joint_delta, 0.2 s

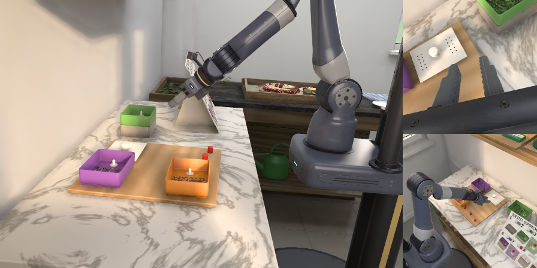R joints -6 27 107 100 -17 96, 570 -11 173, 68 -21 -70, -30 -95 0, 28. Torso joints 470. Base. Camera 441 1132 466, 3 -95 -33, -100 -5 7

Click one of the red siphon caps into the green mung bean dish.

R427508559402426697504 B500500500
